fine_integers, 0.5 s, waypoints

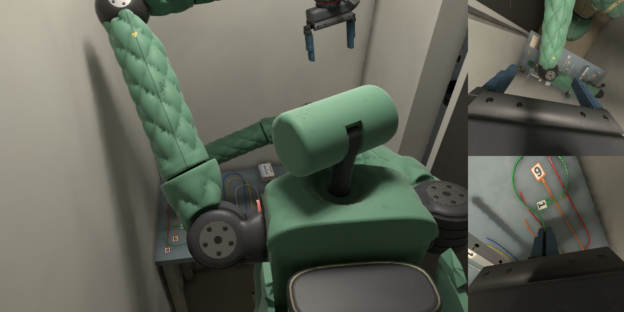R 596 413 79, -1 5 -100, 32 95 5, 3. L 528 -89 738, -10 -14 -98, -28 95 -11, 110. Camera -442 203 1188, 77 0 -64, -5 -100 -6
59570,41314,7852,-5026,-30830,-794,317,52834,-8872,73792,4234,-29864,1952,11000

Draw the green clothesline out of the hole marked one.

59515,41261,3038,-5035,-30847,-823,8,52762,-8853,73813,4235,-29862,1952,11000
